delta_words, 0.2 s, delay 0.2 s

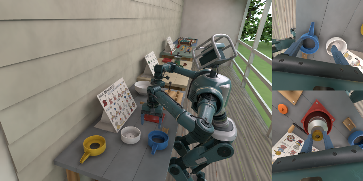R 183 570 1244, 0 100 0, 58 1 -81, 31. L 109 574 844, 0 100 0, -94 0 33, 89. Base. Camera 1497, 2 40 92, 100 -4 0

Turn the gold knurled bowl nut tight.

R right 0 cw 6 close 8
